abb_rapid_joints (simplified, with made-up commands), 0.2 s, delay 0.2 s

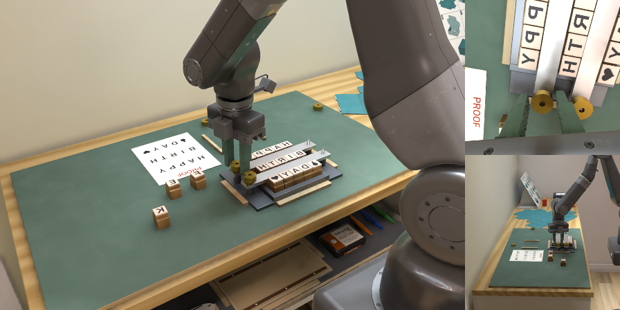R joints -18 37 102 -1 41 92, 481 64 65, 0 -1 -100, -96 -27 0, 32. Torso joints 482. Base. Camera -143 423 528, 74 -42 -52, -51 -86 -3
MoveAbsJ [-17.6,37.5,101.8,-0.5,40.6,92.2], v10, fine, tool0;
g_MoveTo 32.2;
Set_torso [482.0];
Set_base [0.0,0.0,0.0];

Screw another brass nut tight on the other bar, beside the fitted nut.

MoveAbsJ [-17.4,37.6,101.4,0.1,41.1,42.5], v20, fine, tool0;
